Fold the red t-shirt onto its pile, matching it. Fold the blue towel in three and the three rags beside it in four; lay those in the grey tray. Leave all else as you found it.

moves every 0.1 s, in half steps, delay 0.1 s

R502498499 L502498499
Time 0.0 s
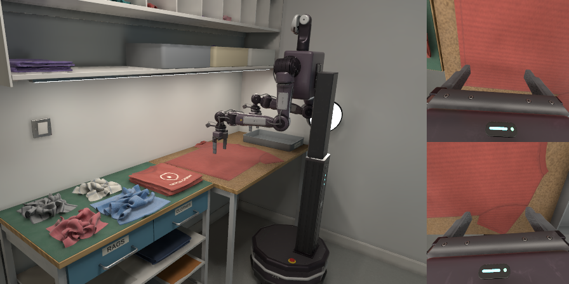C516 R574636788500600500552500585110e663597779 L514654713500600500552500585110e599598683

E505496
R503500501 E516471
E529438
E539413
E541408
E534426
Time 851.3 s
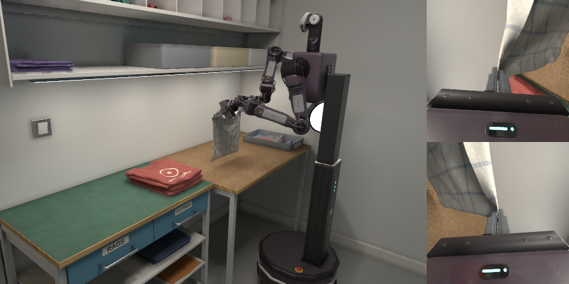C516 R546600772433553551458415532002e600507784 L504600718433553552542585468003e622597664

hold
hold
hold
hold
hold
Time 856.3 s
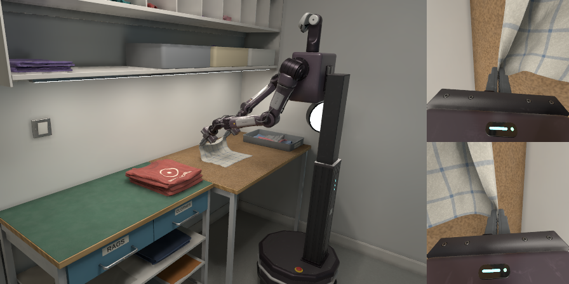C516 R524659815450578537437437546002e615551802 L482658758449578537563563454002e584593687

R500504500499500498500
L503500501
hold
hold
hold
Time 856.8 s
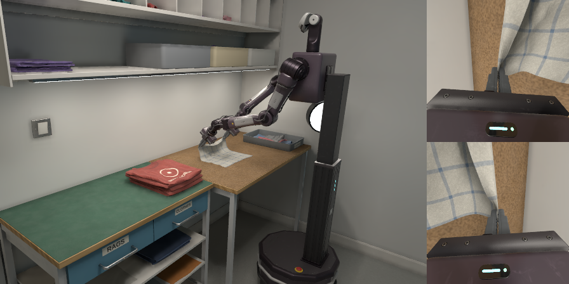C516 R523660815451579537436438547002e614553800 L482660759450579537563562454002e581592688

hold
R510500493499500498500 L510498493498500497500
R521502488497500495500 L520500486494502495500
R532502480492502491500 L530502479493502493500
R541504474490502490500 L538504474492502488500
R546506468491502487500 L544506472491502487500
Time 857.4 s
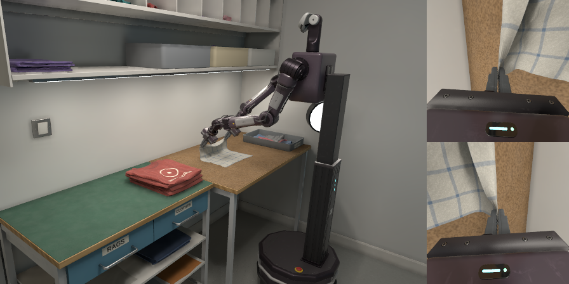C516 R527661812454582534434442549002e615552802 L485660757453582534565558451002e583593687

R552510466489502484500 L546510468490502485500
R551514465487502482500e501498502 L548516467489502484500
R551520465487502482500e499502496 L546518468486502483500
R550520463489502484500e502508496 L545520466486502483500
R551522465487502485500e503510498 L545520466487502482500
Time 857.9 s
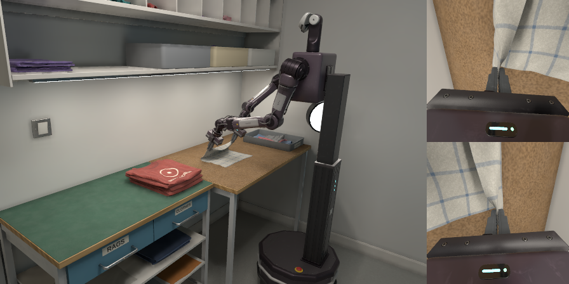C516 R539664803467591526428458555002e617551804 L497664748466591526571543444002e588596682

R548524467486502483500 L546526468487502482500
R546526471486502483500 L546528471487500485500
R542526473489500484500 L541528474487500485500
R536522478491500487500 L534522479491500487500
R525516483493500490500 L525514483493500490500
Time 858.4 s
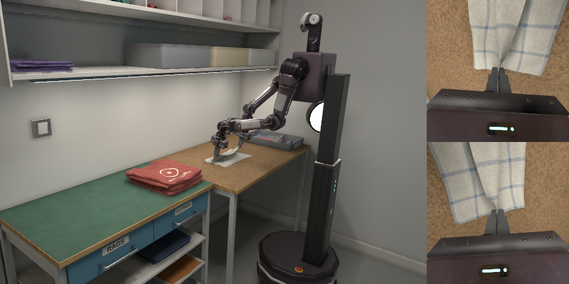C516 R552672795482597515424476560002e618554804 L509672740481597515576524439002e590596679

R518510487495500493500 L518510487495500493500
hold
L505500497
R503498501
hold
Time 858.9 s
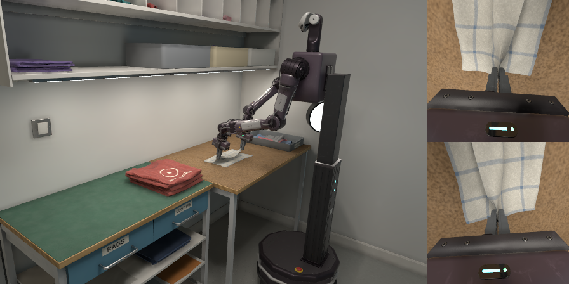C516 R555674792487598511423483561002e618556803 L512674737486598511577518439002e591597679

hold
hold
R506502498499500498500 L506502498499500498500
R511506495498500497500 L509506496496500498500
R516512489495500496500 L513510491495500496500
R523514487494500495500 L518514487495500493500
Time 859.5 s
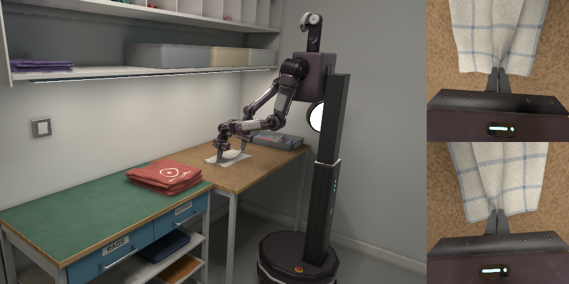C516 R557675791488599510423485562002e618557802 L513675737487599509577516439002e591596679

R525518487495500493500 L523518487495500493500
R526520485495500493500 L524518486494500492500
R524516486495500493500 L521518485494500492500
R521512488495500493500 L516514489495500493500
R515510490497500495500 L513510491
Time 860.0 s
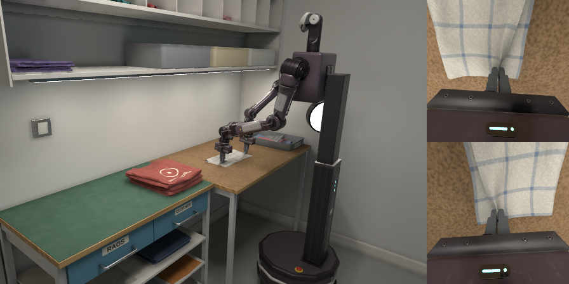C516 R563681788494600505422492562002e619560801 L519681733494600505578507438002e591597678

R510506493498500497500 L510506493499500498500
R507502495
hold
hold
R503498501
R503498501500500500510 L502498499498500501510
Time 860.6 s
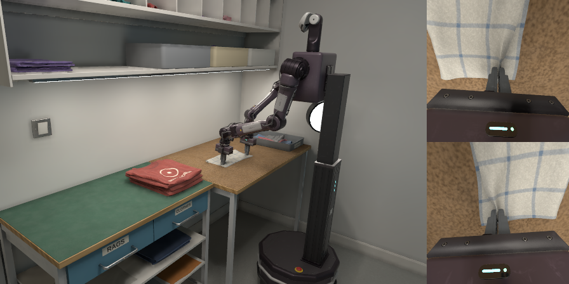C516 R564682786496600503422495562002e619561800 L520682732496600504578506438002e591597678

R506498498 L505498497e500500507
R508496494500500500522 L510496493500500500522
R512494492 L514494493
R513492491500500500532 L512494492500500500523
R513492491 L512494492
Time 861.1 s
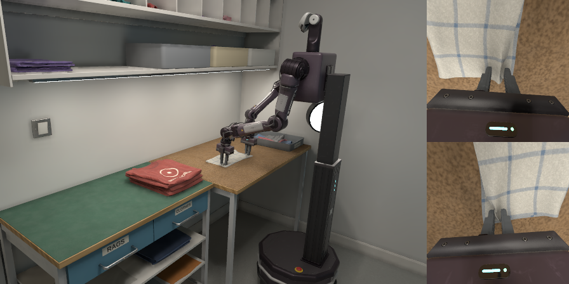C516 R566682785496600503422495562019e620561801 L522681731495600503578506438031e593597678

R510492493500500500512e498492504 L512492492500500500504
R508492494 L508490494
R507490495 L504488495
R505486497 L505486494
R507480495 L507482495
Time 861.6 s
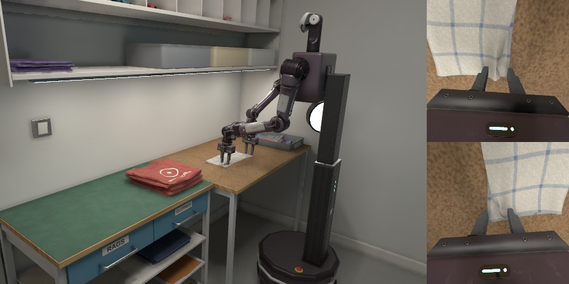C516 R568679784496600503422495562038e621559803 L523679729495600503578506438038e596598675

R507474495 L507476495
R508468494 L507468495
R510464493 L510464493
R511460495 L510460493
R510458493 L510458493
